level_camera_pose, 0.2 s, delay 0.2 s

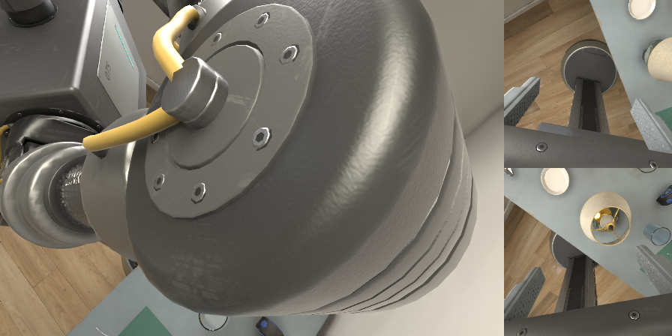R -3 401 301, 0 100 0, 19 0 -98, 110. L -97 363 548, 0 100 0, 19 0 -98, 110. Base. Camera 840, 1 86 51, 100 -1 0
R499600325500600500519500402110 L476591387500600500519500402110 B500500500

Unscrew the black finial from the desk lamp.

B512499362
